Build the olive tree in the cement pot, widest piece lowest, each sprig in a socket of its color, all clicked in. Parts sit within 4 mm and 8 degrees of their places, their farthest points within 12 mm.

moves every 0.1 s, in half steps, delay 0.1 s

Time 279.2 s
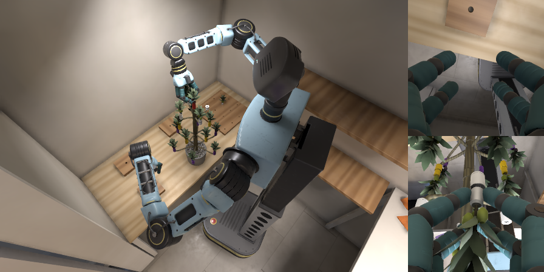C556 R487684423527591467577500564007t518490631i519513630m481507628r481495628e544635470 L443738357500600500550500586039t519528631i519472631m481472631r481528631e472692286

Rt500508497i502488495m500493497r500507497
Rt500501500i500498500m500499500r500501500
Rt500498500i500502500m500502500r500497500
Rt500496500i500504500m500504500r500496500
Rt500491500i500508500m500508501r500492501
Ri500509500m500510502r500490502
Ri500504500r500491502
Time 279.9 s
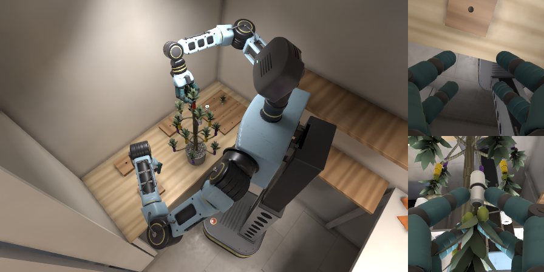C556 R487684423527591467577500564016t518485631i519517631m481510629r481491628e544635470 L443738357500600500550500586039t519528631i519472631m481472631r481528631e472692286

R503500500t500499499i500499500r500493501
Ri500498500m500503501r500496501
hold
hold
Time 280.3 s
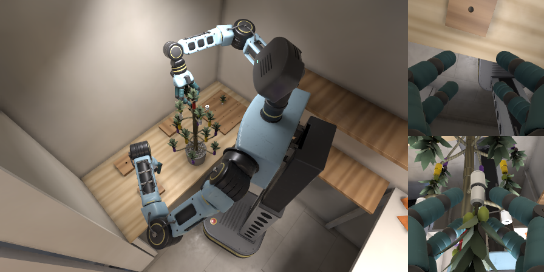C556 R487684423527591467577500564023t518481631i519520631m481518631r481482631e544635470 L443738357500600500550500586039t519528631i519472631m481472631r481528631e472692286

Rm500501500
Rr500499500
R503496500
R503494500t500504500i500496500m500495500r500504500
hold
R502496499
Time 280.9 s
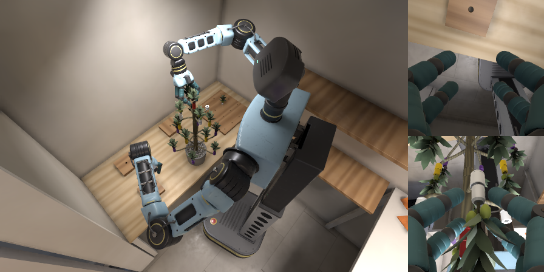C556 R487683423527591467577500564018t518483631i519518631m481516631r481483631e544635470 L443738357500600500550500586039t519528631i519472631m481472631r481528631e472692286

Rt500504500i500496500m500495500r500504500
Ri500496500m500495500r500504500
R503498500t500504500r500504500
Rt501504500i500501500m500497500r500504500
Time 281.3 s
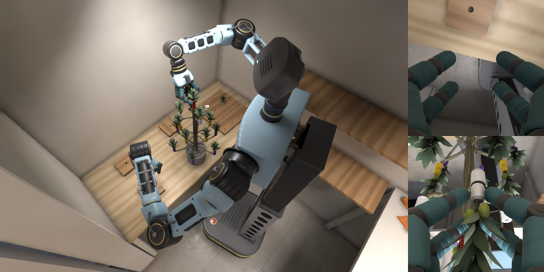C556 R487683423527591467577500564012t518487631i519515631m481512631r481487631e544635470 L443738357500600500550500586039t519528631i519472631m481472631r481528631e472692286

Rt501502499i500494498m500494498r500505498
Rt500507496i500485494m500486493r500513494
Rt500512494i500477489m500480489r500519490
Ri500479490
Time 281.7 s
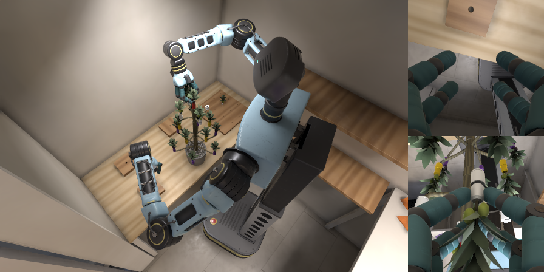C556 R487683423527591467577500564008t519489630i519513630m481506629r481493629e544635470 L443738357500600500550500586039t519528631i519472631m481472631r481528631e472692286

Rt500512495i500479490m500485492
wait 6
R502502499
R502506499
R502508499
R502510499t500513494i500478489m500484492r500516491
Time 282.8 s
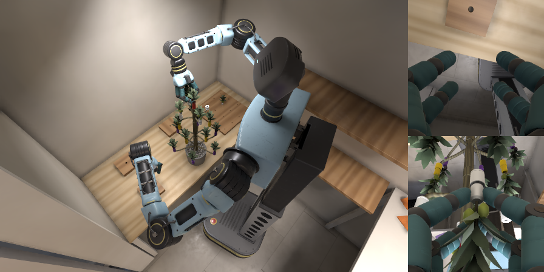C556 R487683423527591467577500564007t519490630i519513630m481505628r481494628e544635470 L443738357500600500550500586039t519528631i519472631m481472631r481528631e472692286

R502510499t500515493i500475487m500482490r500519489
R502510499t500517492i500472485m500479488r500521487
R502510499t500517491i500471483m500477486r500522486
Rr500522486
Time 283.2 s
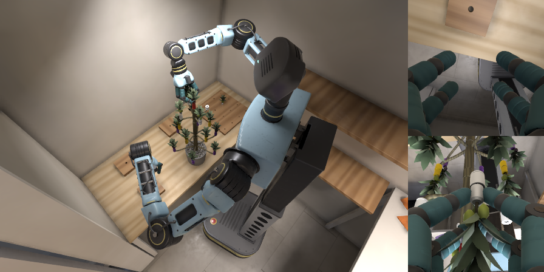C556 R487684423527591468577500564006t518490629i519512630m481505629r481495628e544635470 L443738357500600500550500586039t519528631i519472631m481472631r481528631e472692286

R502504499
R502500499
R500494500
R500490500
R502490499
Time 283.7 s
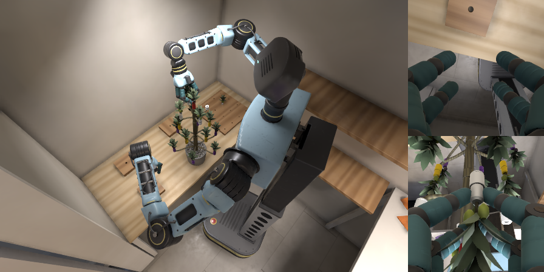C556 R487684423527591468577500564006t518490629i519512630m481505629r481495628e544635470 L443738357500600500550500586039t519528631i519472631m481472631r481528631e472692286

hold
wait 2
R502494499t500509496i500485493m500488494r500512494
R502496499t499500500i500500499m500501500r500501500
Rt500498500i500502500m500502500r500498500
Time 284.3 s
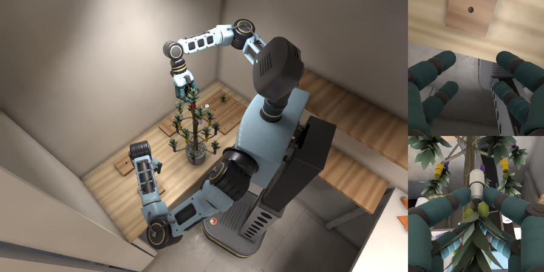C556 R487684423527590467577500564007t519490629i519513630m481505629r481494628e544635470 L443738357500600500550500586039t519528631i519472631m481472631r481528631e472692286

R503498500t500496500i500504500m500504500r500496500
Rt500489500i500510500m500514500r500487501
Rt500481501i500520500m500526501r500479502
Rt500485501i500515500m500524501r500480502
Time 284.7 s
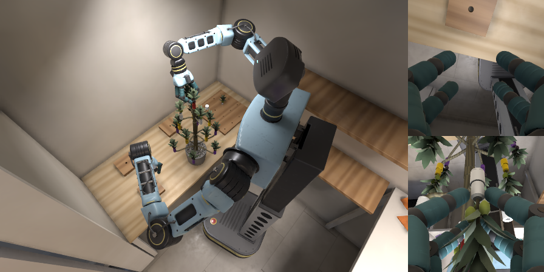C556 R487683423527591467577500564016t518485630i519517630m481510629r481490629e544635470 L443738356500600500550500586039t519528631i519472631m481472631r481528631e472692286

Rt500490501i500509500m500514501r500486501
Rr500492501
R504496499
R500486503r500498500
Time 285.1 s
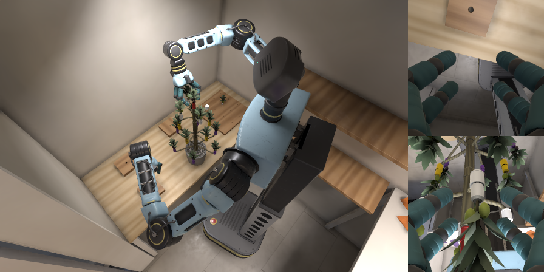C556 R487684423527591467577500564046t518469631i519531631m481531631r481471631e544635470 L443738357500600500550500586039t519528631i519472631m481472631r481528631e472692286

R495470509
R486444521
R479422532e483470478
R470416546e481458469
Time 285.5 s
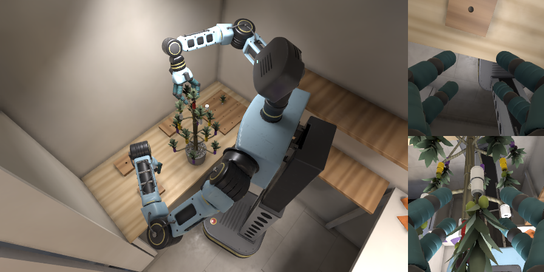C556 R486678425527591467577500564046t518469631i519531631m481531631r481469631e543632468 L443738357500600500550500586039t519528631i519472631m481472631r481528631e472692286

R466426561e476460466
R465456583
R471490600
R486530612
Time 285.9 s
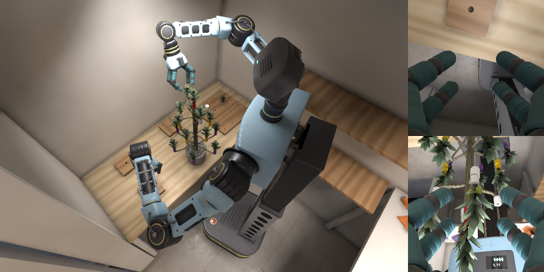C556 R480668433527590467577500564046t518469631i519531631m481532631r481469631e541628465 L443738356500600500550500586039t519528631i519472631m481472631r481528631e472692286

R502560614
R519582609503500500500
R531594602504500502500
R541602592508500504500e538536539
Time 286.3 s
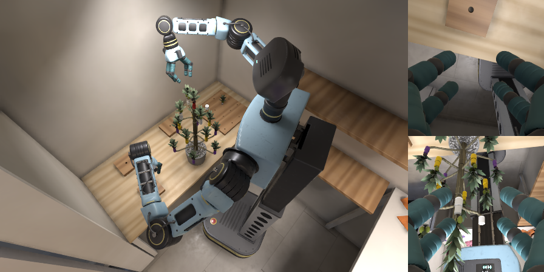C556 R478675450527590467577500564046t518469631i519531631m481532631r481469631e540633466 L443738357500600500550500586039t519528631i519472631m481472631r481528631e472692286

R548604585509500505500e548530539
R554606580512500509500
R557606577512500509500
R562608574513500510500
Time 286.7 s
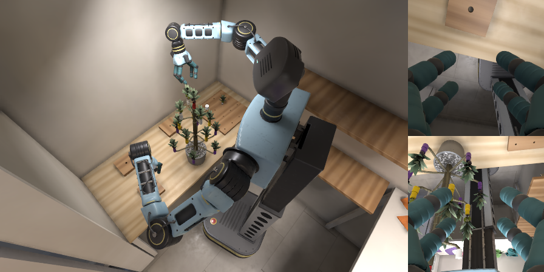C556 R484691465525592470577500564046t518469631i519531631m481532631r481469631e547638473 L443738357500600500550500586039t519528631i519472631m481472631r481528631e472692286

R562606571513502510500
R567606570514502512500
R568604569514502512500
R570604567516500511500
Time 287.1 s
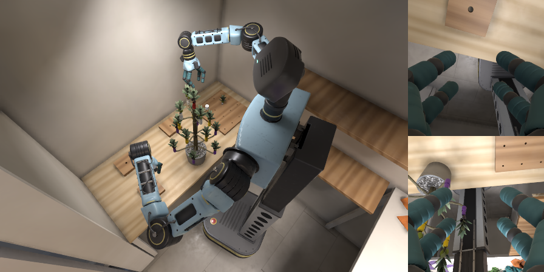C556 R493708477519595476578500563046t518469631i519531631m481532631r481469631e558644479 L443738357500600500550500586039t519528631i519472631m481472631r481528631e472692286

R570602567516500511500
R571602569516500511500
R571602569514502512500
R574600569514502512500
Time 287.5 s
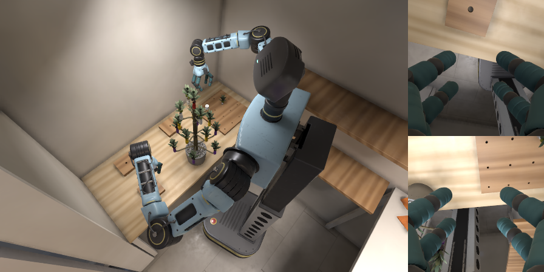C556 R505727490513598485578500563046t518469631i519531631m481532631r481469631e571651483 L443738357500600500550500586039t519528631i519472631m481472631r481528631e472692286

R574598569514502512500
R576596572516502511500
R576594572515500509500
R576592575515500509500e527528499
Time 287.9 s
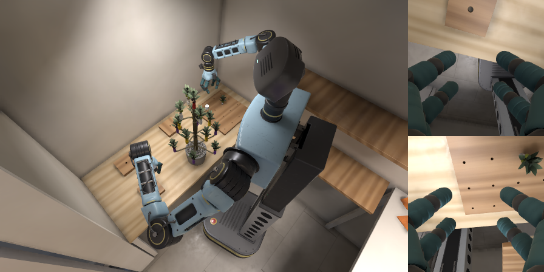C556 R515741500507599491579500562046t518469631i519531631m481532631r481469631e578655484 L443738357500600500550500586039t519528631i519472631m481472631r481528631e472692286

R574590577513500510500e519526498
R571582572512500509500
R563570565511500507500
R549554550
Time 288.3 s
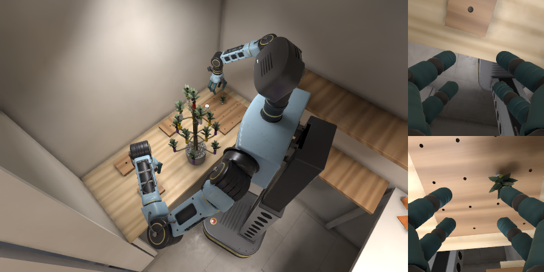C556 R527758514502600497579500562046t518469631i519531631m481532631r481469631e582661483 L443738357500600500550500586039t519528631i519472631m481472631r481528631e472692286

R535538536
R522522521
hold
hold
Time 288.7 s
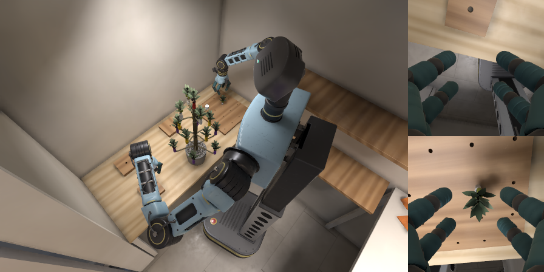C556 R533764521500600500579500562046t518469631i519531631m481532631r481469631e582663483 L443738357500600500550500586039t519528631i519472631m481472631r481528631e472692286

hold
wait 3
R499496496
R498496494
hold
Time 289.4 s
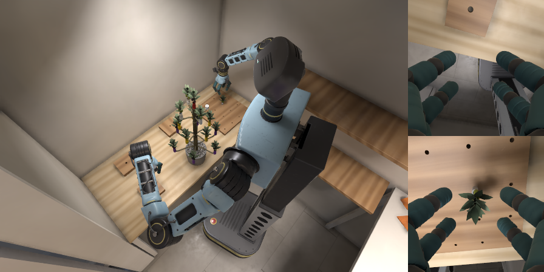C556 R533764521500600500579500562046t518469631i519531631m481532631r481469631e582663483 L443738357500600500550500586039t519528631i519472631m481472631r481528631e472692286

hold
hold
hold
R505506494
R509516485
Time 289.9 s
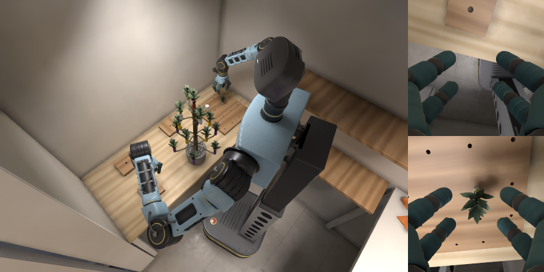C556 R532764520500600500579500562046t518469631i519531631m481532631r481469631e582663483 L443738357500600500550500586039t519528631i519472631m481472631r481528631e472692286

R516530478
R519540475
R519548475
R514554479
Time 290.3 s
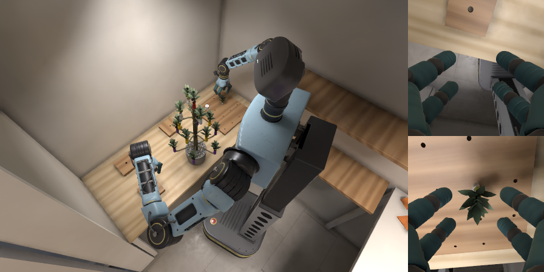C556 R535770517500600500579500562046t518469631i519531631m481532631r481469631e582665483 L443738357500600500550500586039t519528631i519472631m481472631r481528631e472692286

R509558485501502502500
R507560492
R505560494
R505558494
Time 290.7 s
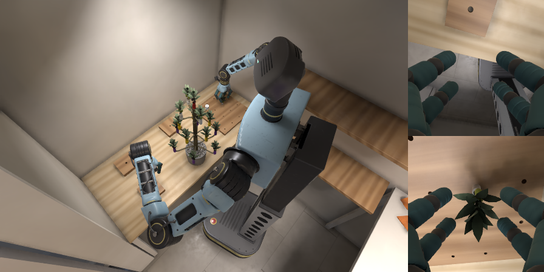C556 R536778516500600500579500561046t518469631i519531631m481532631r481469631e580669482 L443738357500600500550500586039t519528631i519472631m481472631r481528631e472692286

R509556488
R513552480e479530489
R514542479
R515530481t500505500i500496500m500496500r500505500
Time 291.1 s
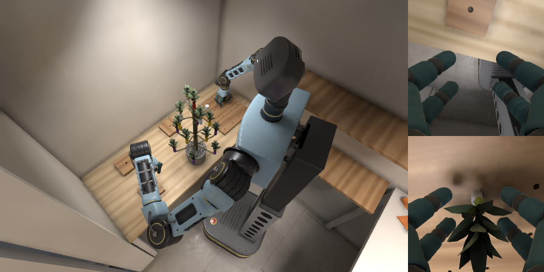C556 R538788514500600500579500561046t518469631i519531631m481532631r481469631e576676480 L443738357500600500550500586039t519528631i519472631m481472631r481528631e472692286

R510518487
R505510491t500505500i500496500m500496500
R504504495t500505500i500496500m500496500r500505500
Rt500505500i500496500m500496500r500505500
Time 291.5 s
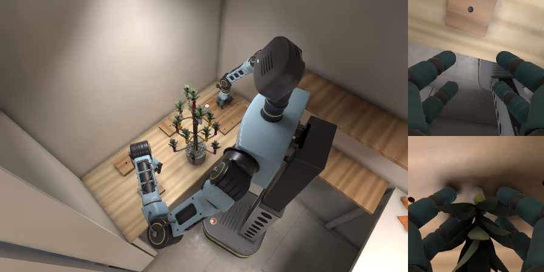C556 R539791512500600500579500561038t518474631i519528631m481528631r481473631e576677479 L443738357500600500550500586039t519528631i519472631m481472631r481528631e472692286

Rt500505500i500496500m500496500r500505500
Rt500505500i500496500m500496500r500505500
Rt500505500i500496500m500496500r500505500
Rt500505500i500496500m500496500r500505500
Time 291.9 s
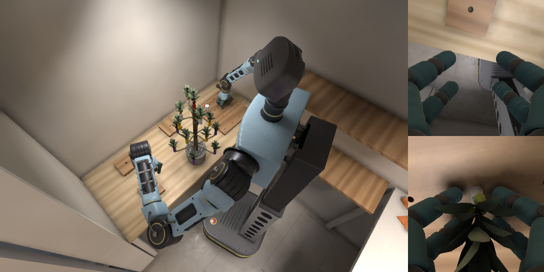C556 R539791512500600500579500561026t518481631i519523631m481523631r481480631e576677479 L443738357500600500550500586039t519528631i519472631m481472631r481528631e472692286

Rt500505500i500496500m500496500r500505500
Rt500505500i500496500m500496500r500505500
Rt500505500i500496500m500496500r500505500
Rt500505500i500499500m500501500r500505500
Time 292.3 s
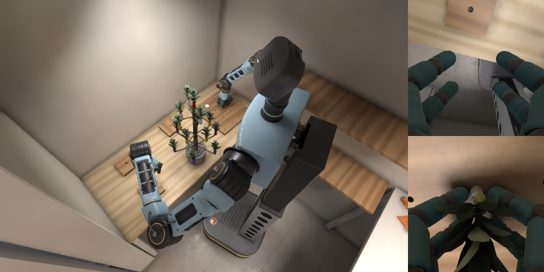C556 R539791512500600500579500561016t518487631i519519631m481519631r481485631e576677479 L443738357500600500550500586039t519528631i519472631m481472631r481528631e472692286

Ri500502500r500505500
Rt500502499i500498499m500498499r500502499
Rt500506497i500489497m500488497r500509496
Rt500512494i500480492m500479492r500517491
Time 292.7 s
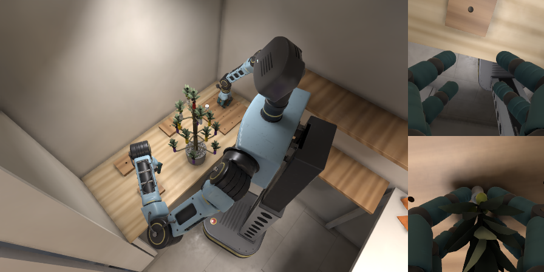C556 R539791512500600500579500561013t518489631i519518630m481519630r481489631e576677479 L443738357500600500550500586039t519528631i519472631m481472631r481528631e472692286

Rt500515492i500477489m500476489r500521488
Ri500480490m500483491r500515491
R502496499t500515492i500479490m500485492r500514492
R502484499t500515494m500485493
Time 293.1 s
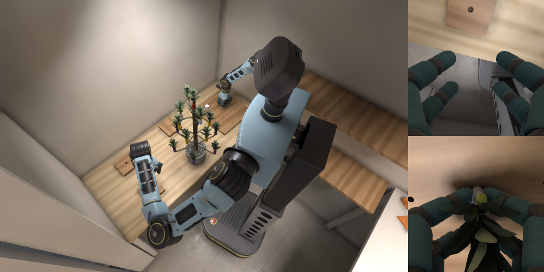C556 R539791512500600500579500561006t518491629i519513629m481508627r481497627e576677479 L443738357500600500550500586039t519528631i519472631m481472631r481528631e472692286

R502470499t500514494i500480491
R500452497
R499438496500498500500
R493436485
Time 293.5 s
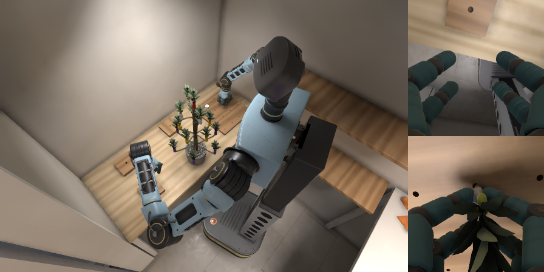C556 R539785512500600501579500561005t518492630i519513629m481508628r481497627e579672481 L443738357500600500550500586039t519528631i519472631m481472631r481528631e472692286

R486438468500496500500
R473430445500492500500
R464418427500490500500
R457406415500488500500
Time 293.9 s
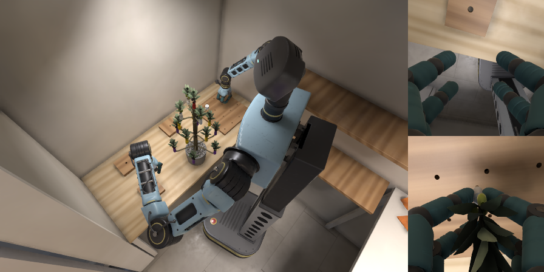C556 R536776507500600501577500564005t518492630i519513629m481508628r481497627e583667482 L443738357500600500550500586039t519528631i519472631m481472631r481528631e472692286

R456400407500486500500
R457396405497484500500
R460394402497484500500
R463392403499484498500
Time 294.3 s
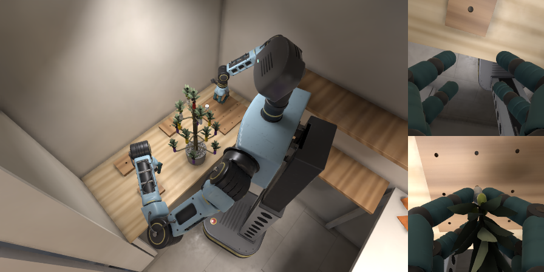C556 R529758491500600501571500570005t518492630i519513629m481508628r481497627e591659483 L443738357500600500550500586039t519528631i519472631m481472631r481528631e472692286

R465392403499484498500
R468392403499482498500
R471390404499482498500
R474390404499482498500
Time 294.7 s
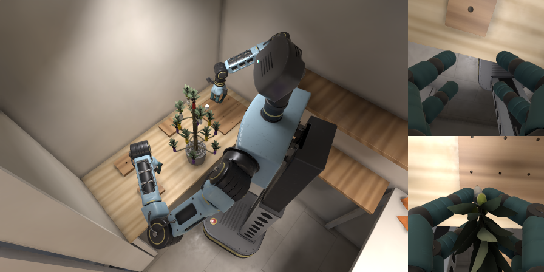C556 R523741476500600501565500576004t518492630i519513629m481508628r481497627e593656483 L443738357500600500550500586039t519528631i519472631m481472631r481528631e472692286

R475388403497482500500
R478388403497482500500
R480388402499480498500
R483388402499480498500e458464505
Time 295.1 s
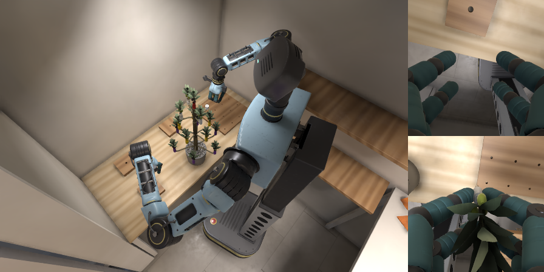C556 R520724461499600501557500582004t518492630i519513629m481508628r481497627e591652483 L443738357500600500550500586039t519528631i519472631m481472631r481528631e472692286

R483390402499482498500
R484390401499482498500
R484390401499482498500
R484390401499482498500e427444493
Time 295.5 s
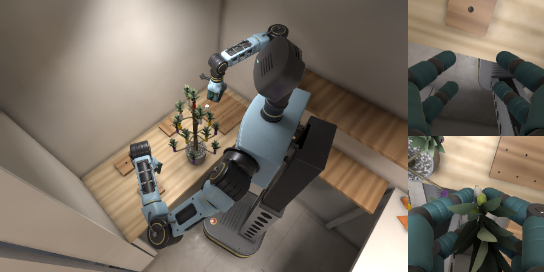C556 R517708447499600501550499587004t518492630i519513629m481508628r481497627e586648484 L443738357500600500550500586039t519528631i519472631m481472631r481528631e472692286

R483392399499482498500e422434487
R480392396499484498500e417428481
R480394396497484500500e417426471
R480402402496486498500i500479490e419434467
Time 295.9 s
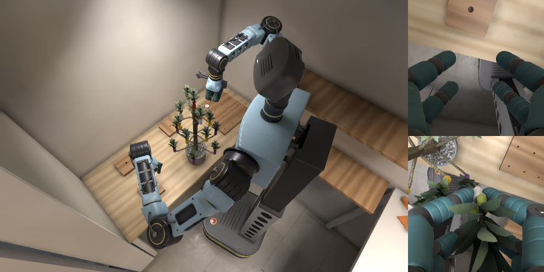C556 R514689430499600502541499591004t518492630i519513629m481508628r481497627e571635481 L443738357500600500550500586039t519528631i519472631m481472631r481528631e472692286

R481414411496488498500
R485432428
R490452447497494500500
R494472469
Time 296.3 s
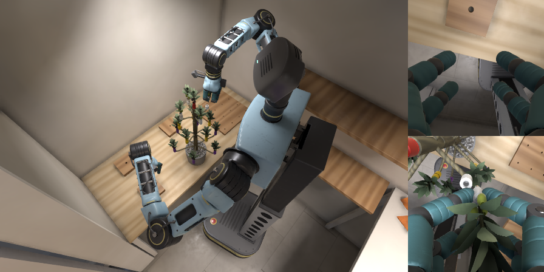C556 R511677418500600501536499593005t518492630i519513629m481508628r481497627e561627476 L443738357500600500550500586039t519528631i519472631m481472631r481528631e472692286

hold
hold
R503498498
hold
hold
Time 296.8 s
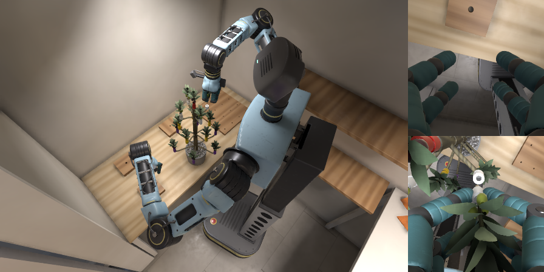C556 R511676416500600500535500594006t518491630i519513630m481508628r481497627e560626475 L443738357500600500550500586039t519528631i519472631m481472631r481528631e472692286

hold
hold
R504500502
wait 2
R503500500
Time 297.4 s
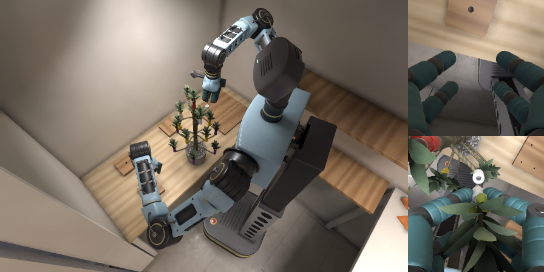C556 R511676416500600500535500594006t518491630i519514630m481508628r481497627e560626475 L443738357500600500550500586039t519528631i519472631m481472631r481528631e472692286

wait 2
R501514502
R501526504
R501532504
R501532502
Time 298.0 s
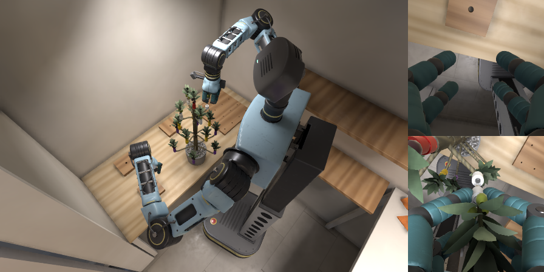C556 R511678417500600500535500594007t518491630i519514630m481508628r481497627e560627475 L443738357500600500550500586039t519528631i519472631m481472631r481528631e472692286

R503530500
R503528498
R503524500
R503522500
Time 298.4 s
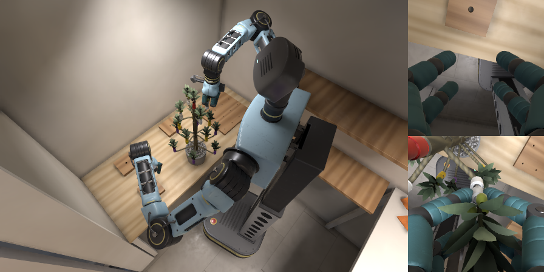C556 R511684417500600500535500594007t518491630i519514630m481508628r481497627e559629476 L443738357500600500550500586039t519528631i519472631m481472631r481528631e472692286

R503520500
R503520500
hold
hold
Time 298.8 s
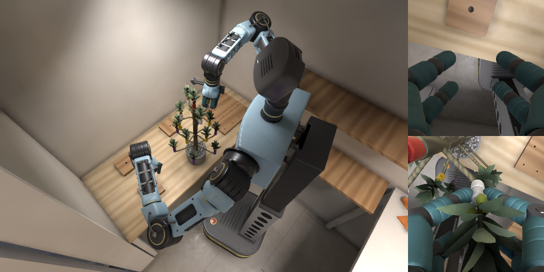C556 R510686417499600500535500594006t518491630i519514630m481508628r481497627e559630476 L443738356500600500550500586039t519528631i519472631m481472631r481528631e472692286

R503504500
R503496500
hold
R504496499
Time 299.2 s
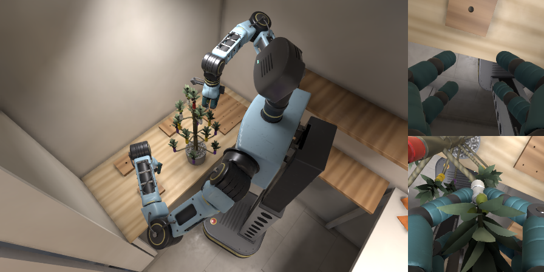C556 R510685417499600500535500594007t518491630i519514630m481508628r481497627e559630476 L443738357500600500550500586039t519528631i519472631m481472631r481528631e472692287

hold
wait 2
R503496500
hold
R503494500
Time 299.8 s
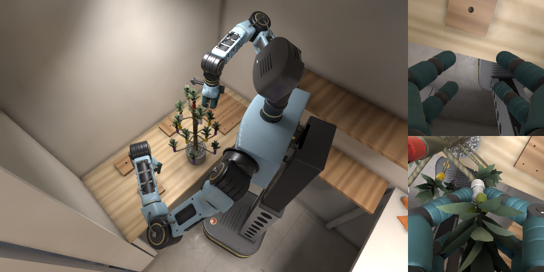C556 R510685417500600500535500594007t518491630i519514630m481508628r481497627e559630476 L443738357500600500550500586039t519528631i519472631m481472631r481528631e472692286

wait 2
R504498499t500511495i500483492m500489494r500511494
R504500499t500504498i500494497m500496498r500504498
Rt500499500i500501500m500501500r500499500
Rt500497500i500503500m500503500r500497500
R503500500t500495500i500505500m500505500r500495500
R506500501t500491500i500507501m500506502r500490502
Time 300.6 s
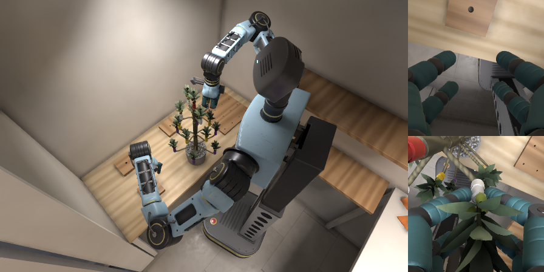C556 R511685417500600500535500594012t518488631i519516630m481510628r481495627e559630476 L443738357500600500550500586039t519528631i519472631m481472631r481528631e472692286

R516498495t500493500m500507502r500489503
R530494490t500493500i500505501m500509502r500487503
R545490483t500485501i500514501m500519502r500479503
R558486483t500486500i500512500
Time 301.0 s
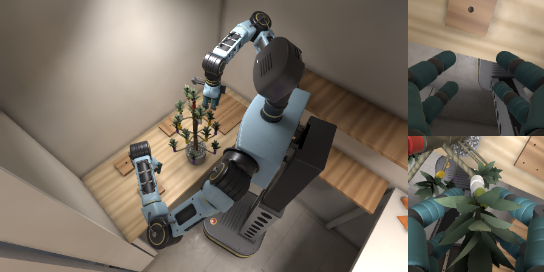C556 R513685416500600500535500594027t518479631i519522631m481518630r481483630e560630476 L443738357500600500550500586039t519528631i519472631m481472631r481528631e472692286

R565476495499498496500e542490508
R569466515497498492500t500496500
R581450536496500488500
R592436550495500484500
